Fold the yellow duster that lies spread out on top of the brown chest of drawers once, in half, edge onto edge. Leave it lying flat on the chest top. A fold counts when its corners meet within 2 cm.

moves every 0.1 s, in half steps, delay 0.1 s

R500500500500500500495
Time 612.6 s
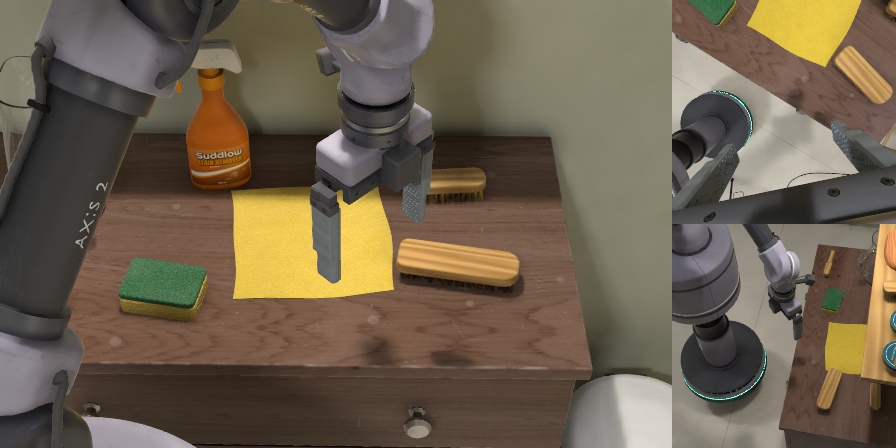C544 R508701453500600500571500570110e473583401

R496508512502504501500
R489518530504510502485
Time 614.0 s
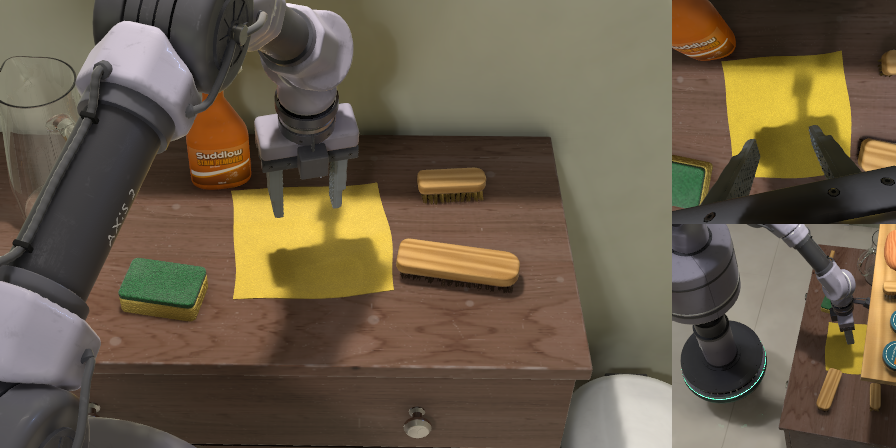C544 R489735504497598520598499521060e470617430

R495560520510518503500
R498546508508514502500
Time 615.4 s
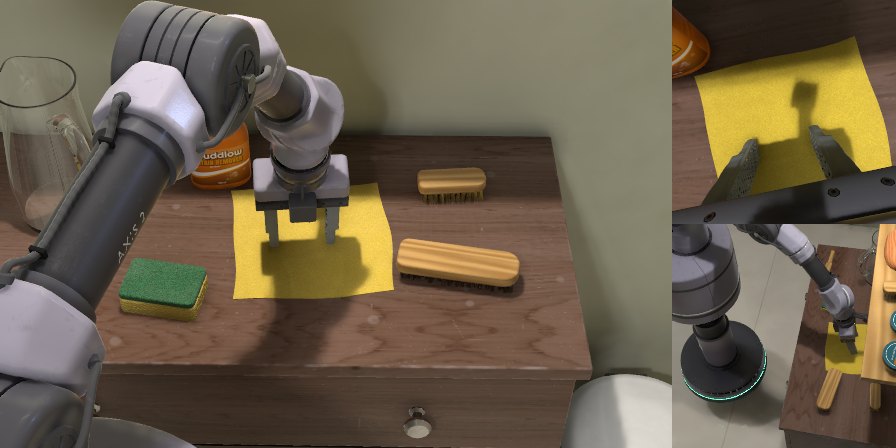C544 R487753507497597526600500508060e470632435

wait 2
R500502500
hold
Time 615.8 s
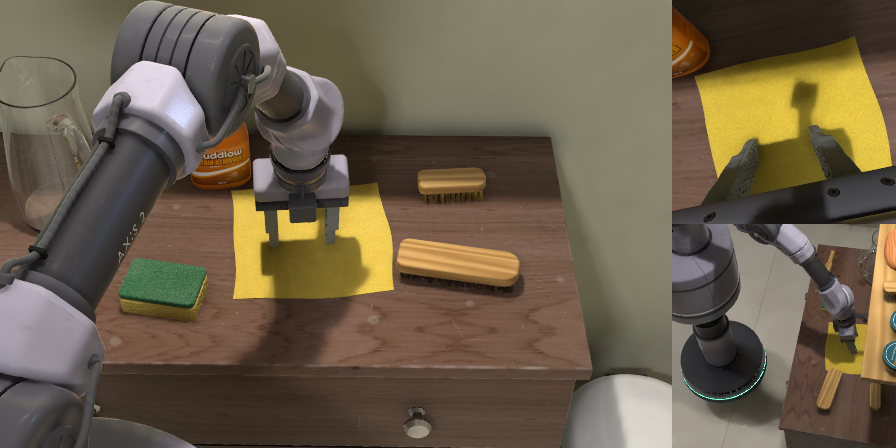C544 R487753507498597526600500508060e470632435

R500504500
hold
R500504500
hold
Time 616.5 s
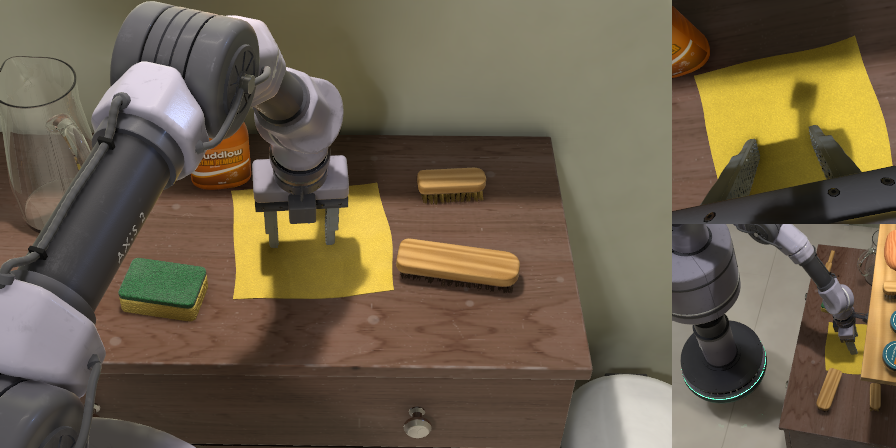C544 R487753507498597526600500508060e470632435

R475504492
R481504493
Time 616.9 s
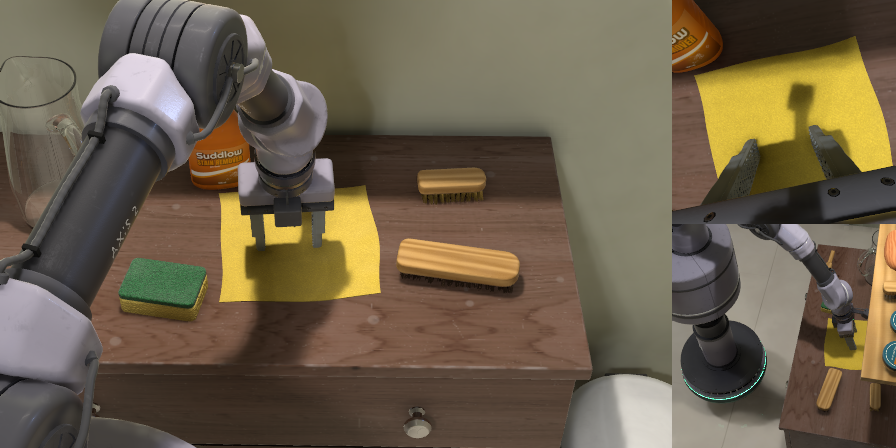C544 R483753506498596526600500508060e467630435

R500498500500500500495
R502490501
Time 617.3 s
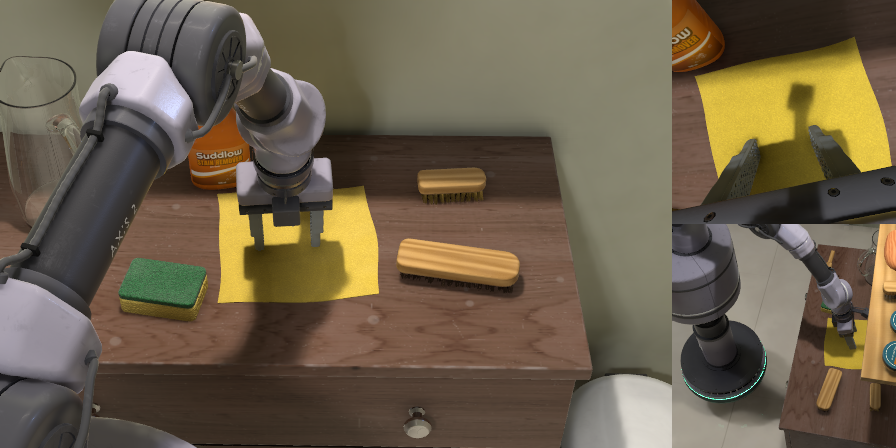C544 R483752506498596526600500508055e467629435

R558478505500500500485
R572488507
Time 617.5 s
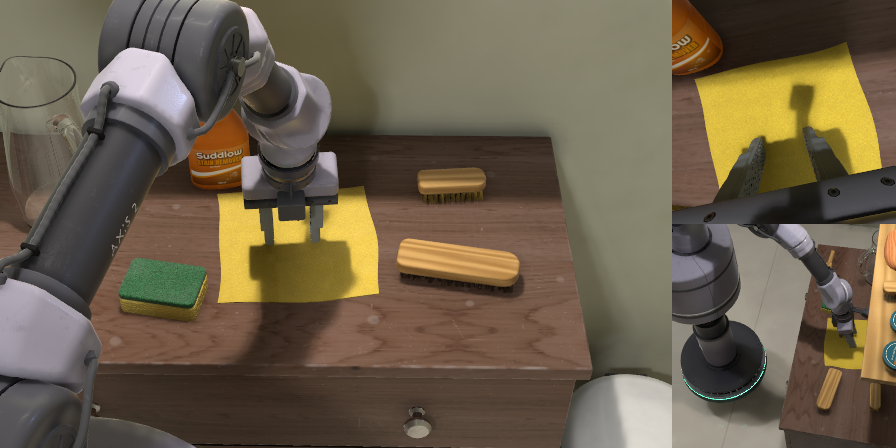C544 R486749506498596526600500508046e469628434

R577498507498500499496
R576508509
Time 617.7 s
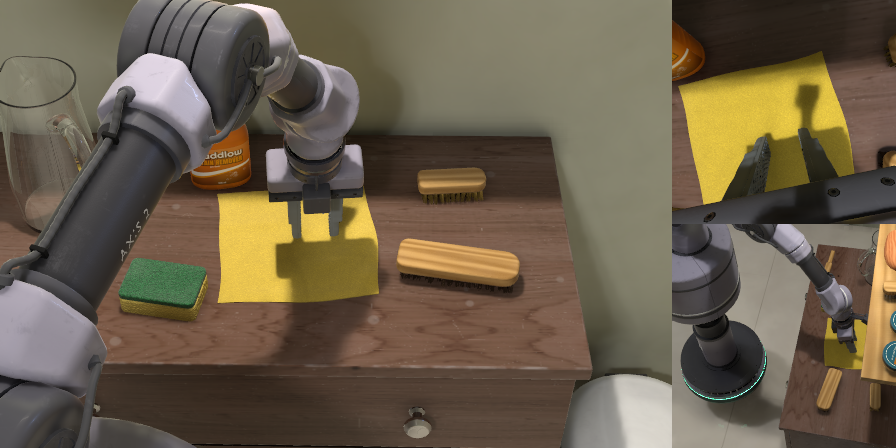C544 R494748507498596526600500509035e473630433

R570516508500500500500
R545520505
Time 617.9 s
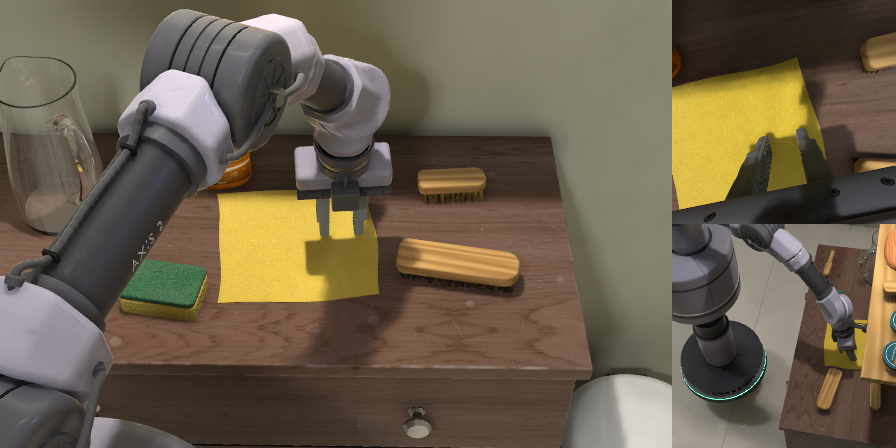C544 R502749508498597525600500509031e477635432

R519520503
R504512502
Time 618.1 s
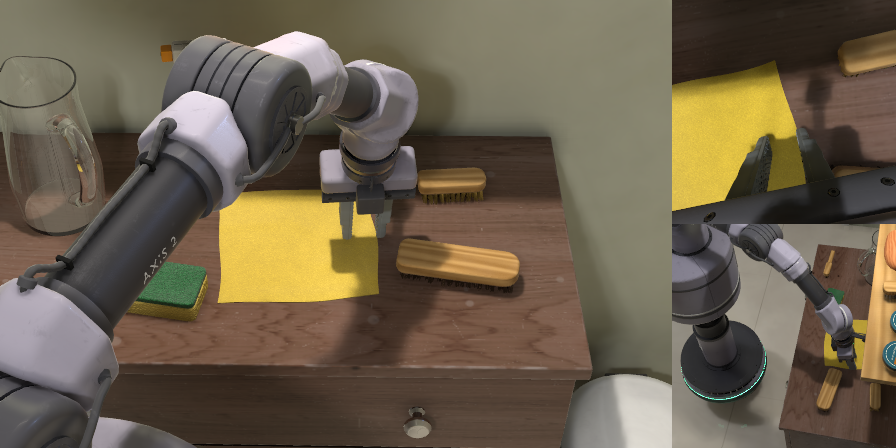C544 R507751508497597525600501509031e480640432

R500506500
hold
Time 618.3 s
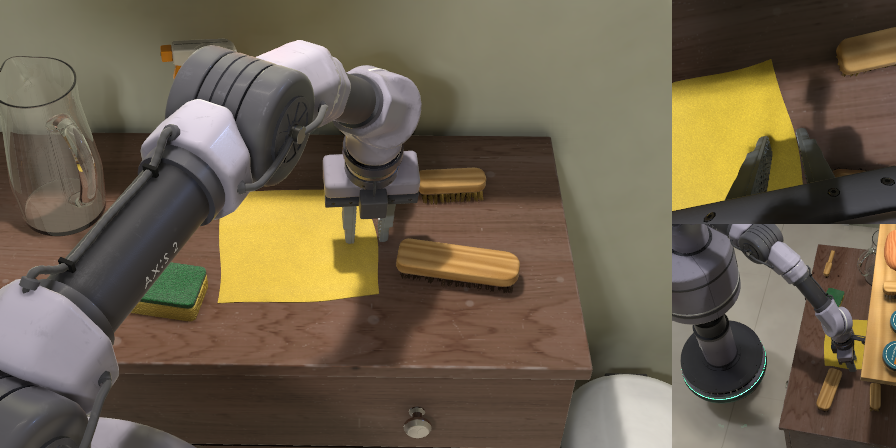C544 R508752508497597525600500509031e480642432

hold
hold
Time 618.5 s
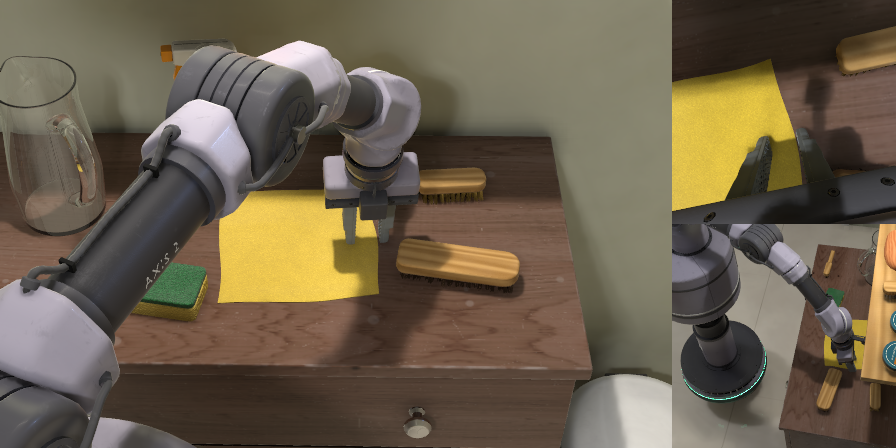C544 R508752508498597526600500509031e480642432

R502500501
R504502502
R502504501
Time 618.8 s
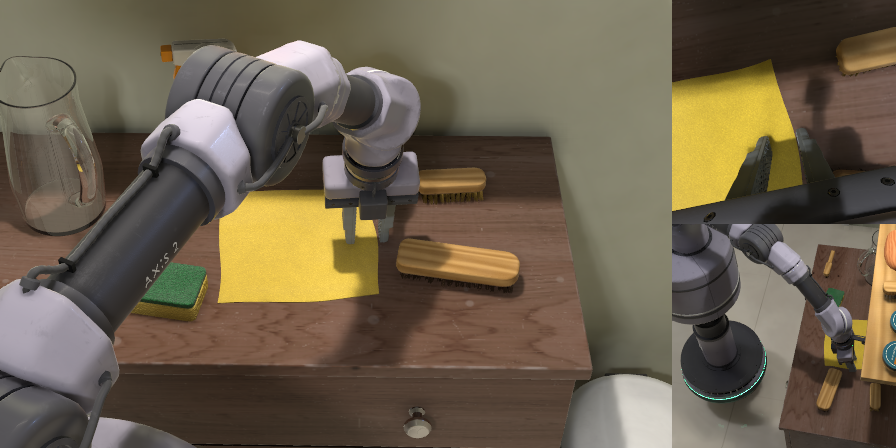C544 R508752508498597526600500509031e480642432

hold
hold
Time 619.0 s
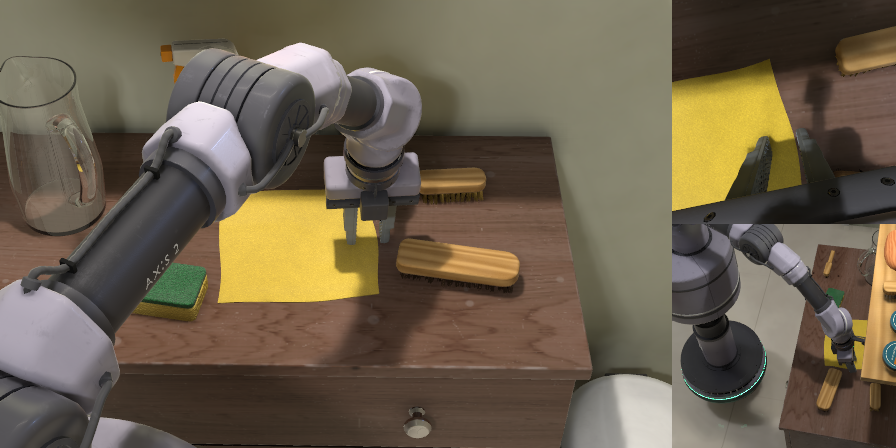C544 R508753508498597526600500509031e480642432

R499502502500500500493
hold
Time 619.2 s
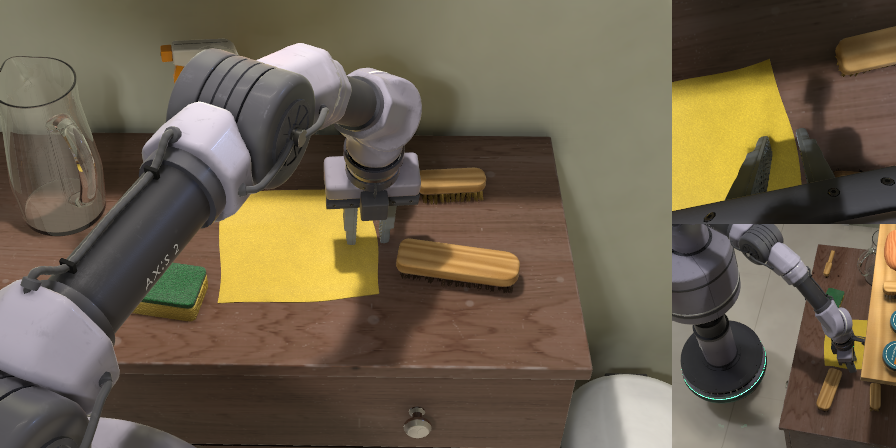C544 R508753509498597526600500509031e480642432

R500502500
R502502501500500500493
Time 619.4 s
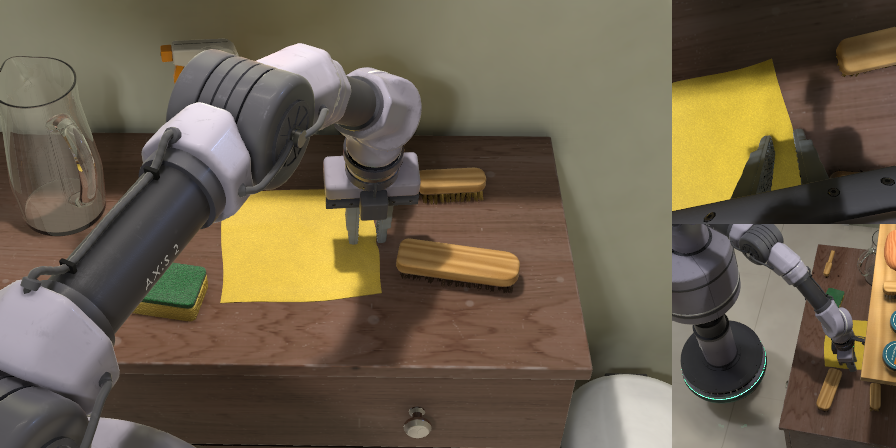C544 R508753509498597526600500509024e480643432

hold
R500504500500500500493
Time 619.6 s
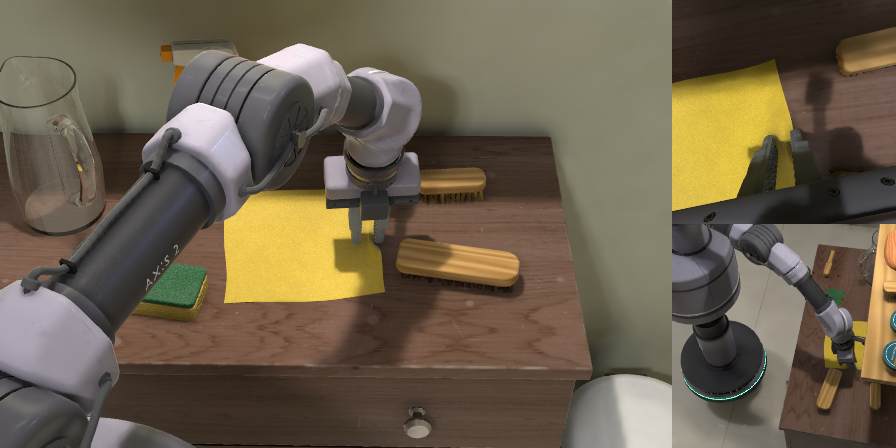C544 R508753509497597526600500509018e480643432

hold
R500504500500500500496
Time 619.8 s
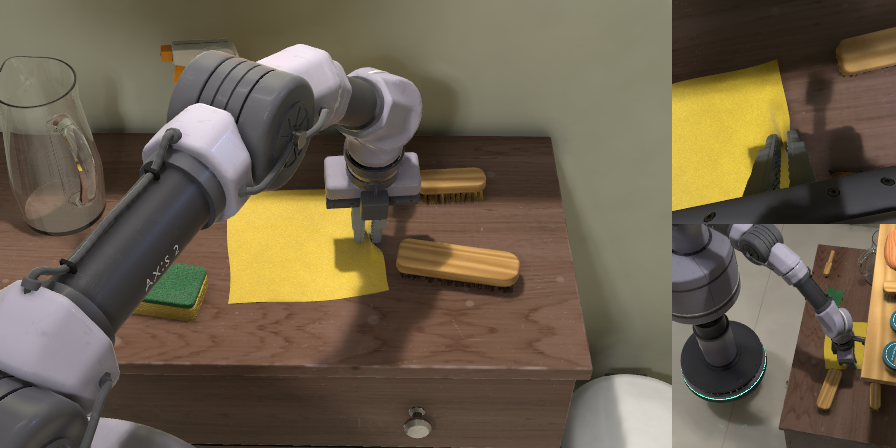C544 R508753509497597526600500509011e480643432

hold
R500504500500500500497
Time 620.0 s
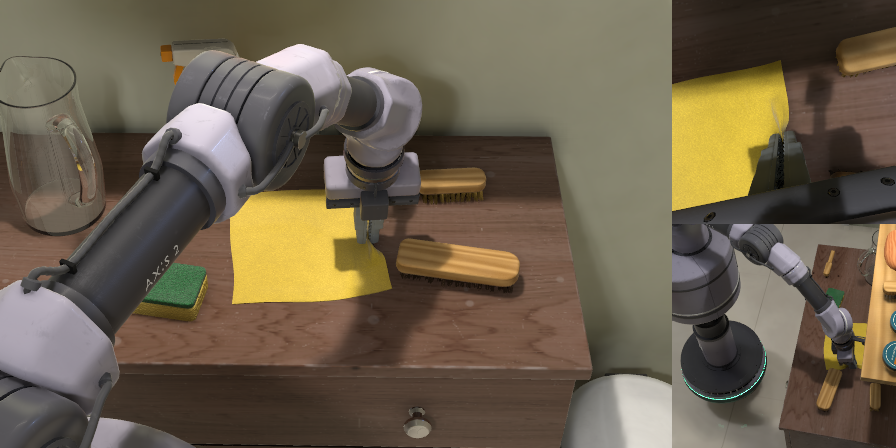C544 R508753509497597526600500509004e480643432

hold
hold
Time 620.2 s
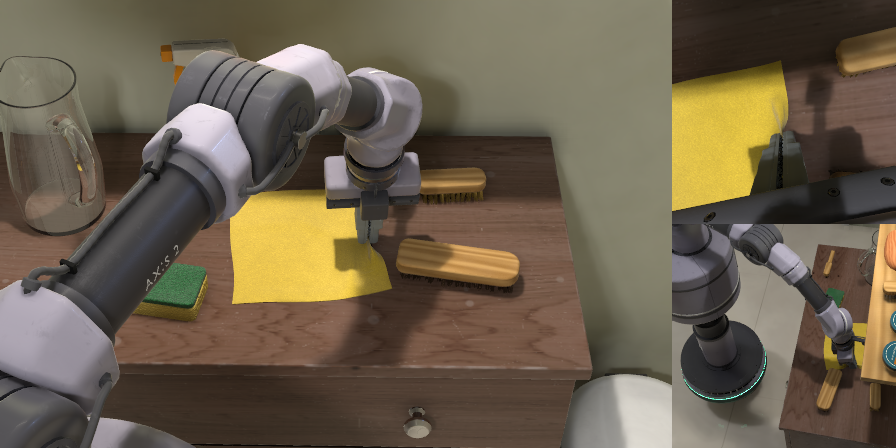C544 R508753509497597526600500509002e480643432

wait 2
R498500499500500487504
R496496498501502476500
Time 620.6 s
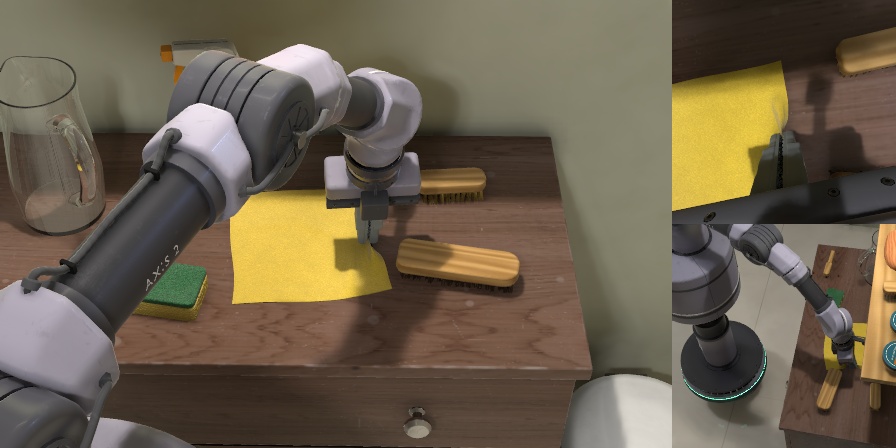C544 R508753509498597526600499509002e480643432

R492494498502502470500
R492490498502500465500
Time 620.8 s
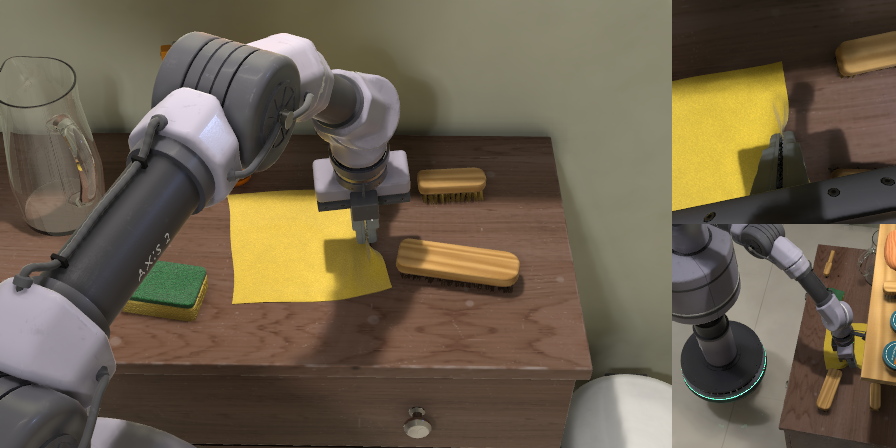C544 R508752508508596527599489508002e478639433

R489490499502500461500
R487492500502500461500
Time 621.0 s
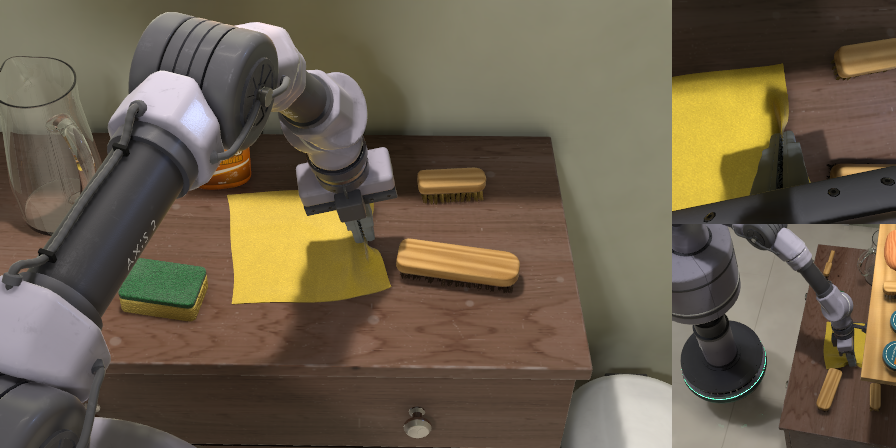C544 R507751508521594527597476508002e473634434

R487494500503500463500
R487494500503500463500
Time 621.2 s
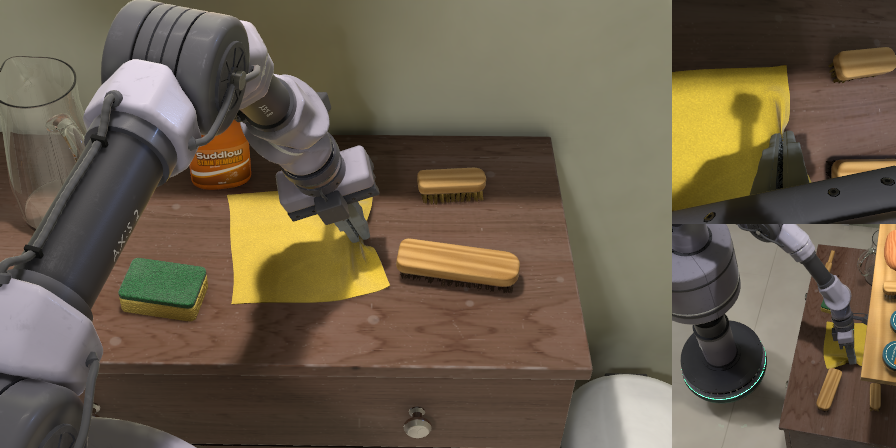C544 R506751508534590528593463508002e468632435

R487494503504500462500
R487494503505500460500
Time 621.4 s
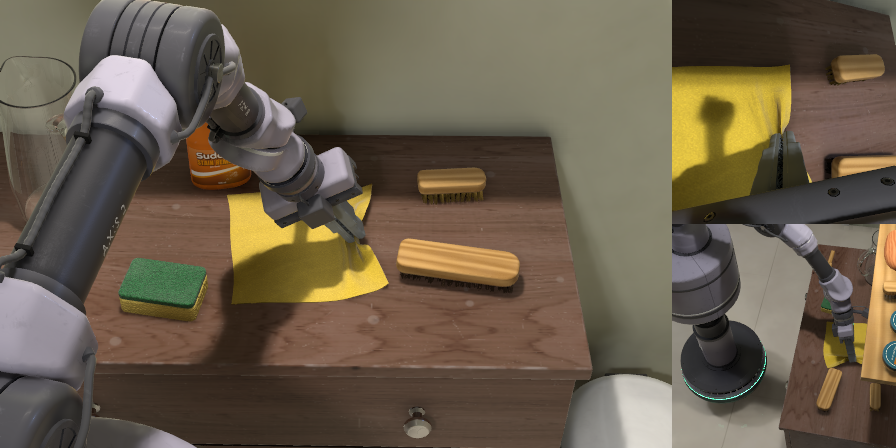C544 R504750508545584529587451507002e463632437

R487496503505500460500
R486496502504500462500
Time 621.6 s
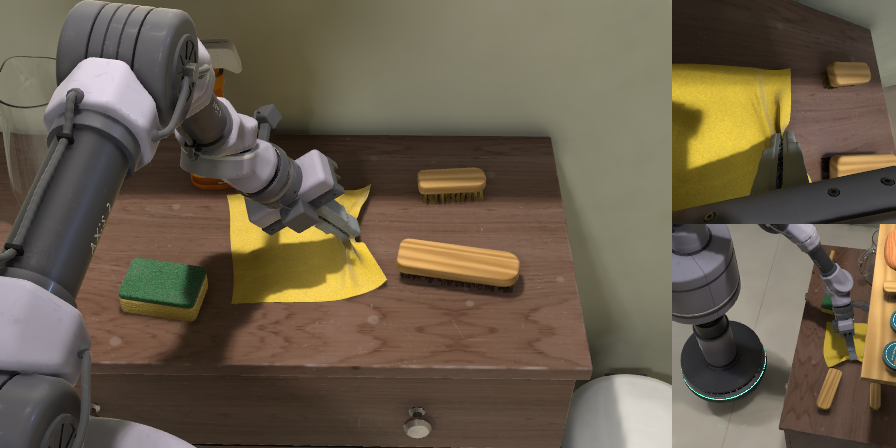C544 R503750508556577531579439507002e458634438

R478494500504500466500
R470494498503500472500
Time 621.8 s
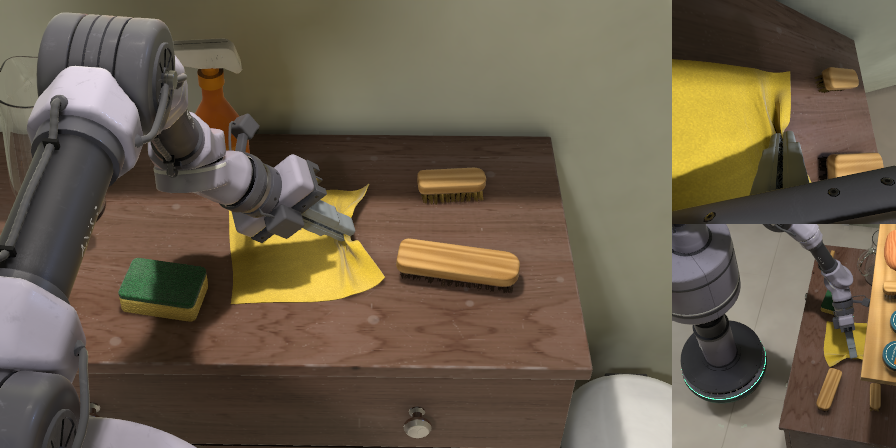C544 R501749508566568531571429506002e452637440

R465494498501500480500
R467494499501500489500
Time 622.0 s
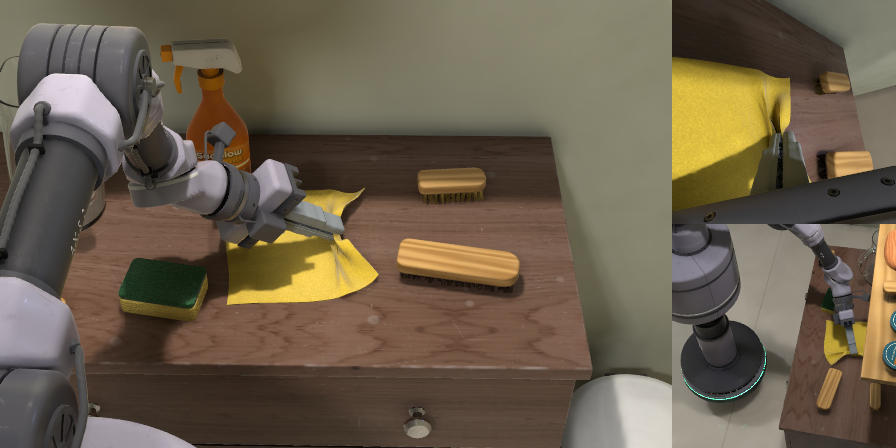C544 R497749508572562532564423506002e447640441

R481498497500500496500
R495500497
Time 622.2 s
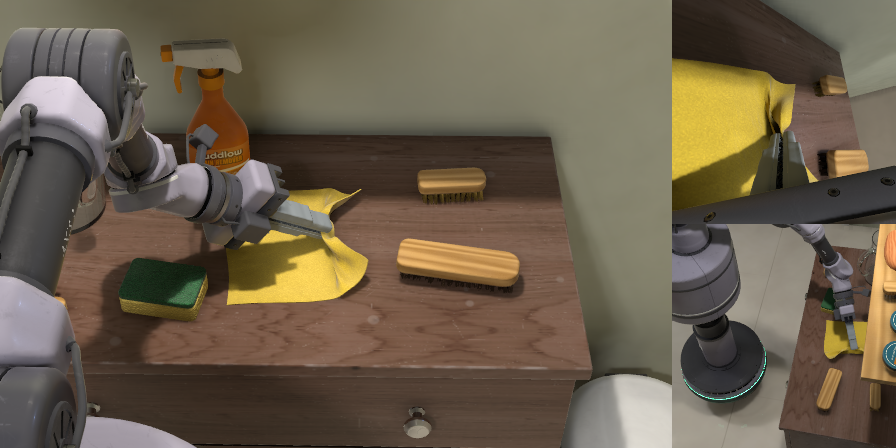C544 R494748508573560532562421505002e444641441

hold
hold
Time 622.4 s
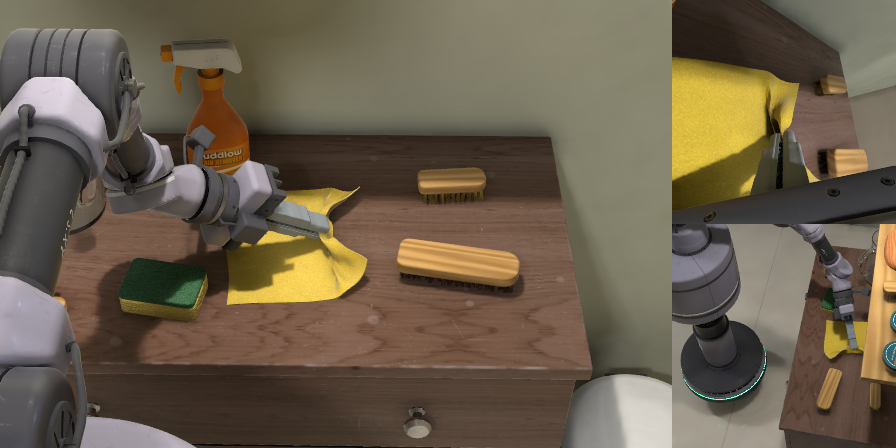C544 R494748507574559532561421505002e443641441

R521502504500502509500
R540502505499502520500
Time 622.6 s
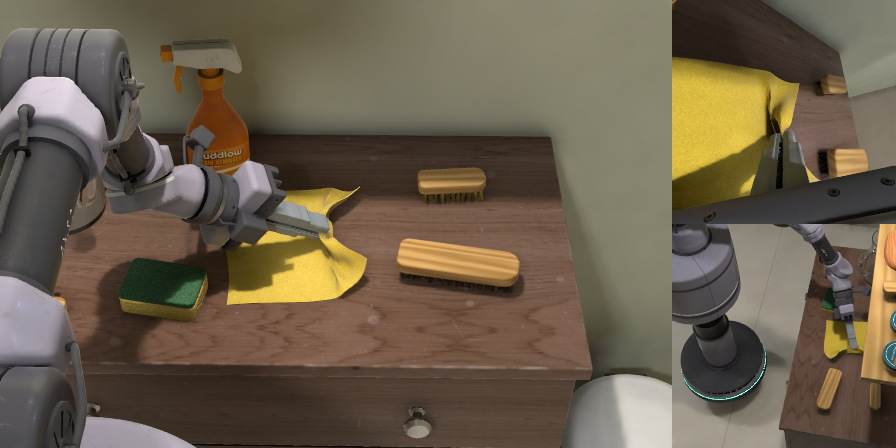C544 R494748507573560532562422505002e443641441

R541504503497500528500
R529504501497500532500
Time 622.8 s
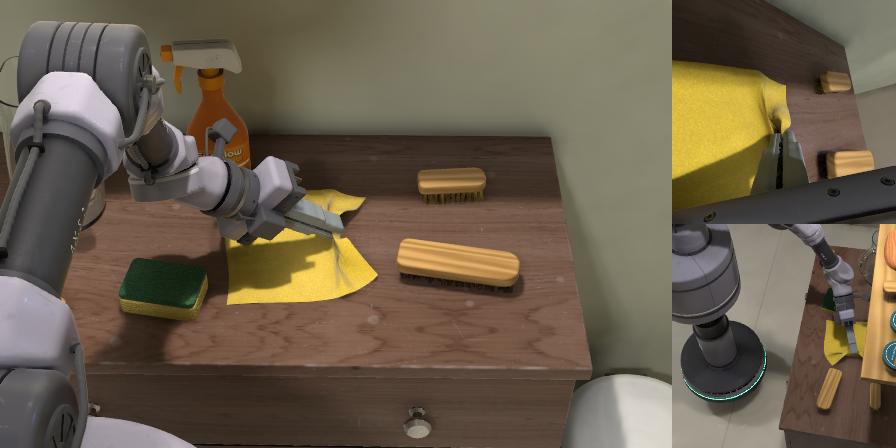C544 R499749508568566531568427505002e448640440

R518504500497500537500
R515502501497500537500
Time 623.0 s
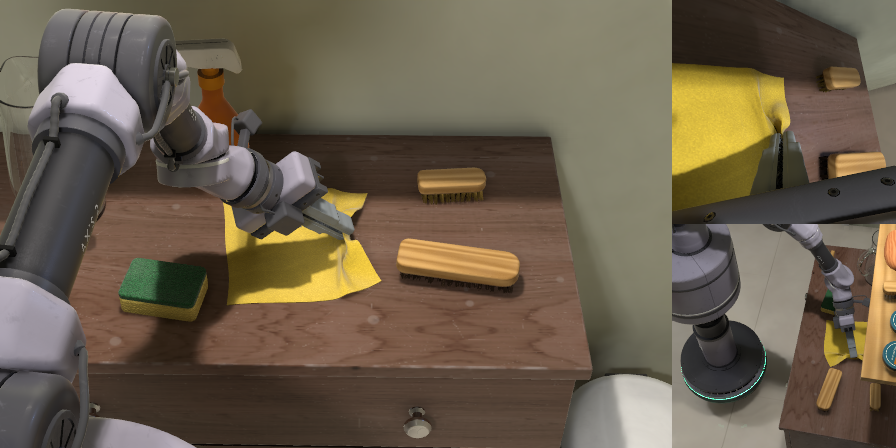C544 R502749508560574530577436506002e453636440

R515502501497500537500
R513502500497500537500
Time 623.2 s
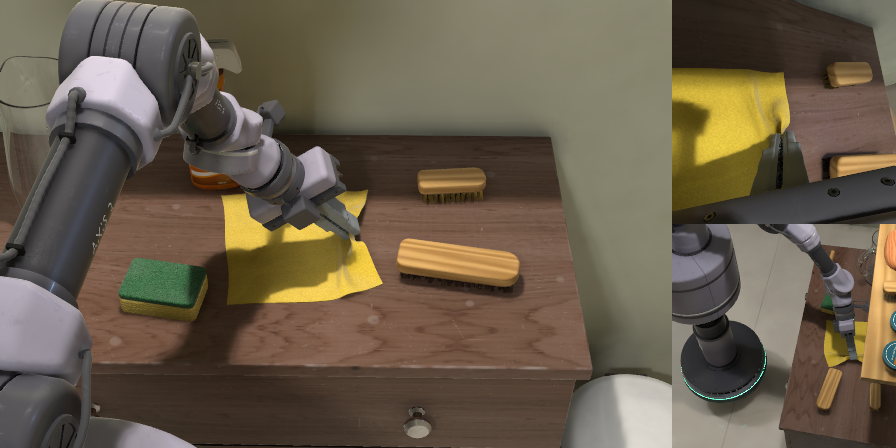C544 R503749508549582529585447506002e458633438

R513504500497500537500
R513504500497500537500
